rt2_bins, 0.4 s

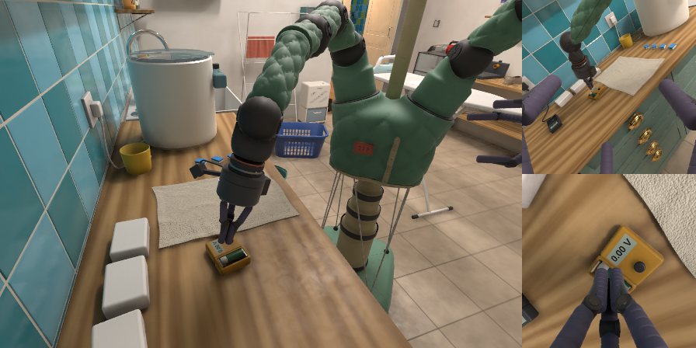R 783 -222 60, 30 -15 -94, -78 -61 -15, 4. L 515 164 274, 19 -97 -13, -98 -19 0, 102. Camera 1120 18 452, -77 -38 -51, -45 89 2

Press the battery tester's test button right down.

0 118 124 124 139 145 144 255 128 128 128 128 128 128 0
